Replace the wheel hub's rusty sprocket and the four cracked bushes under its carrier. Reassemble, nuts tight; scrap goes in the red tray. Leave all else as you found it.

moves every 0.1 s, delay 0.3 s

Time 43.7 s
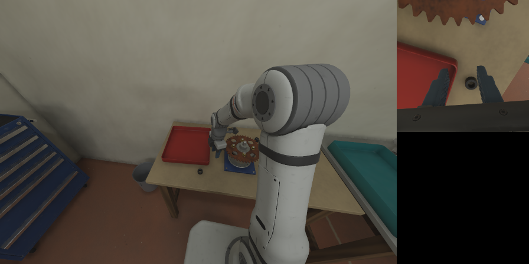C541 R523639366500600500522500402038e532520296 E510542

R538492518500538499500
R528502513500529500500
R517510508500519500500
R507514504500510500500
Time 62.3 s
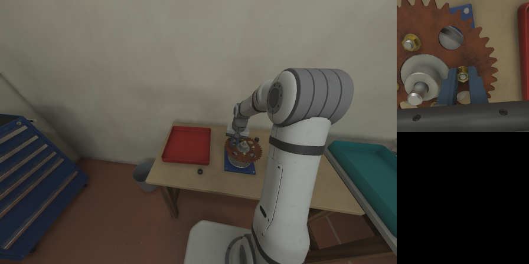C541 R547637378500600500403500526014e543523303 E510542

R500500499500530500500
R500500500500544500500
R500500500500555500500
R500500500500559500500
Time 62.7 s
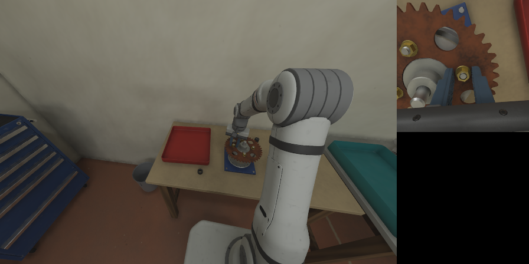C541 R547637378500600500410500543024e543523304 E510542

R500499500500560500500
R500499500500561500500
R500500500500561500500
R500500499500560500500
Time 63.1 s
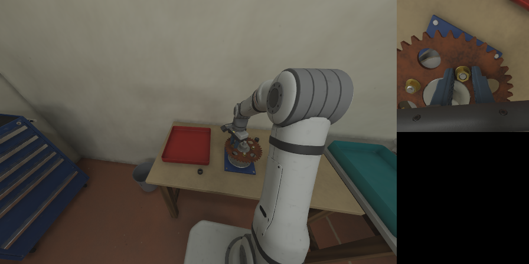C541 R547637378500600500468500595024e543523304 E510542

R500500500500560500500
R500500500500561500500
R500500500500561500500
R500500500500561500500
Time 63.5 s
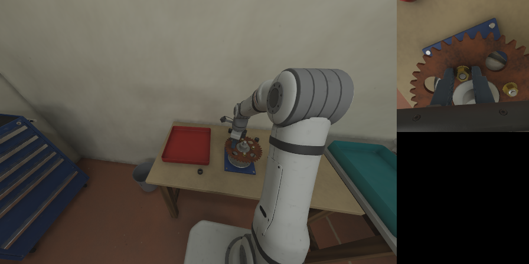C541 R547637378500600500554500584024e543523303 E510542

R500499500500561500500
R500500500500560500500
R500500500500560500500
R500500500501561501500
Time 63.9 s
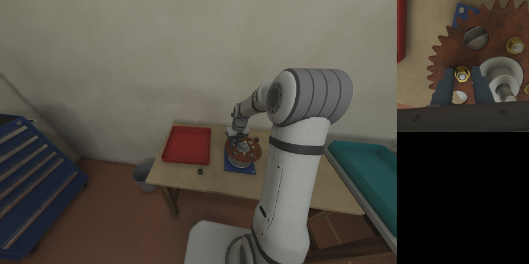C541 R547637378500600500600500510024e543523304 E510542

R500499500501561501500
R500499499500560500500
R500500500500560500500
R499500500500561500500
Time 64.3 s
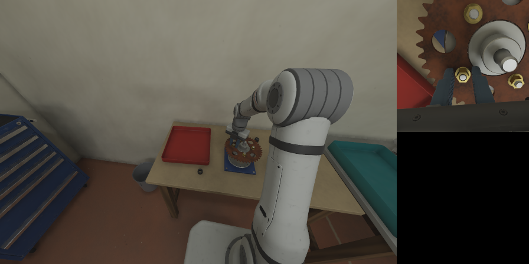C541 R547637378500600500570500428024e543523303 E510542

R500500500500561501500
R500500500500561500500
R500500500500557500500
R500500500500535500500
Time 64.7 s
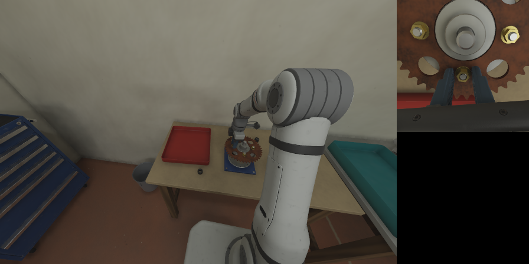C541 R547637378500600500488500401024e542523303 E510542

R500500499500513500500
hold
hold
R500499500501499500476
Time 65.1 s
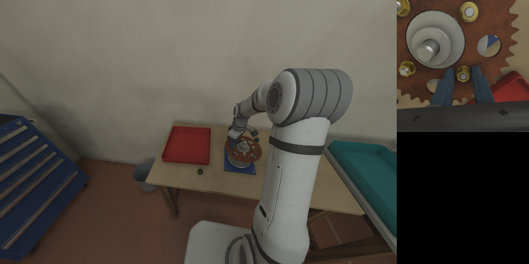C541 R547637378500600500430500428024e543523304 E510542

hold
R500500500500497500500
R500500500500493500500
R500501500500482500500
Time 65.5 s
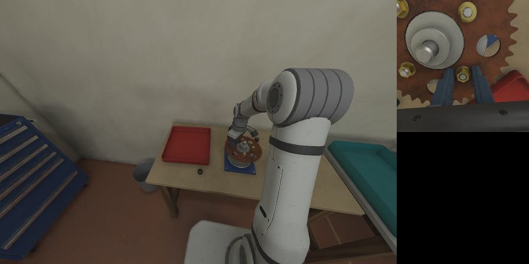C541 R547637378500600500430500429022e543523303 E510542

R500500500500470500500
R500500500500456500500
R500500500500445500500
R500500500500440499500
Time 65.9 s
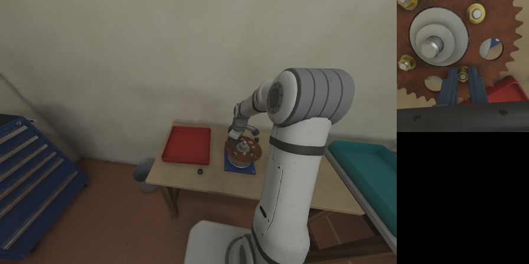C541 R547637378500600500445500417014e543523303 E510542

R500500500500440499500
R500500500500440499500
R500500500500439499500
R500500500500439499500
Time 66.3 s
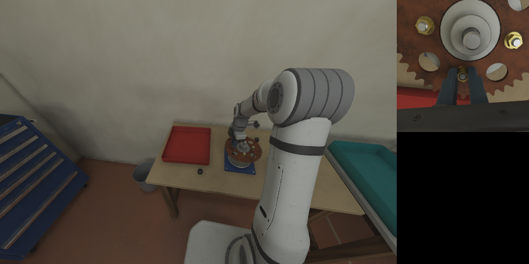C541 R547637378500600500522500402014e543523303 E510542

R500500500500439499500
R500500500500439499500
R500500500500439499500
R500500500500440499500
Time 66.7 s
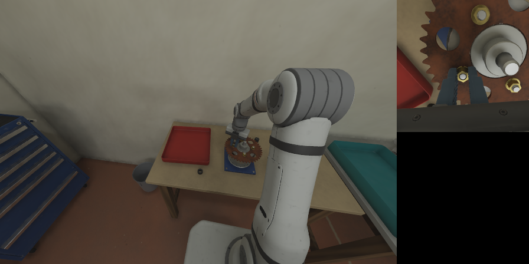C541 R547637378500600500590500456014e543523303 E510542

R501500500500440499500
R501500500500439499500
R501500500500439499500
R501500500500439499500
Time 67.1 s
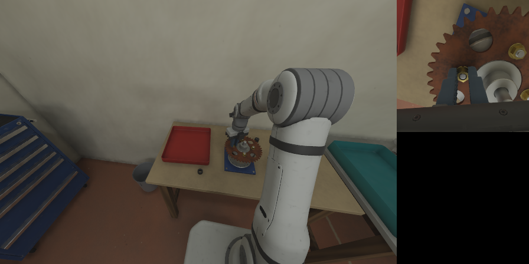C541 R547637378500600500591500542014e543523303 E510542

R501500500500439499500
R501500500500439499500
R501500500500440499500
R501500500501440499500
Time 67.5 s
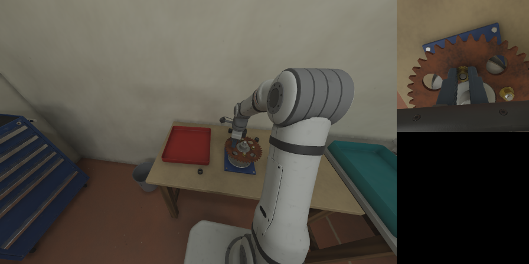C541 R547637378499600500523500597014e543523303 E510542

R501500500501439499500
R501500500500439499500
R501500500500443500500
R501500500500464500500
